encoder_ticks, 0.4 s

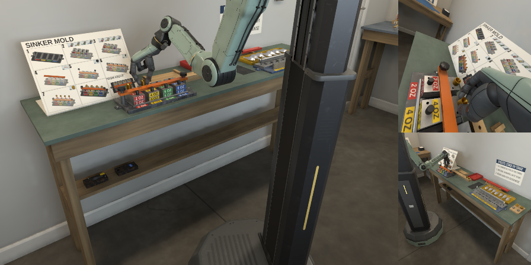R joints 62 19 94 30 -88 -46, 441 -440 939, 3 1 -100, 98 -18 3, 12, tips 19 41 148, 31 71 149, 8 73 150, -14 51 67. Torso joints 725. Base. Camera 336 900 1420, -9 -87 -49, -99 11 -1
2758,2261,3121,2390,1050,1524,12,19,41,148,31,71,149,8,73,150,-14,51,67,725,0,0,2048

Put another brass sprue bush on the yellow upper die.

2758,2260,3118,2390,1054,1521,0,19,52,145,30,67,148,8,66,148,-13,51,68,725,0,0,2048
